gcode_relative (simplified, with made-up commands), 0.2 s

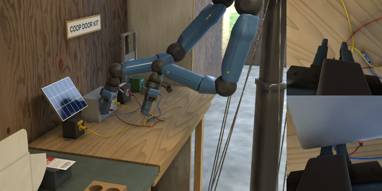R 682 -114 55, 27 -12 -96, -40 -92 1, 14. L 492 38 95, 31 4 -95, 12 -99 0, 30. Base. Camera 629 2016 732, -6 -96 -27, -100 7 -1

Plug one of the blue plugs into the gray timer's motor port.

T1 G91 G1 X-7.0 Y3.2 Z0.0 A0.0 B-0.1 C-0.1 S0.2
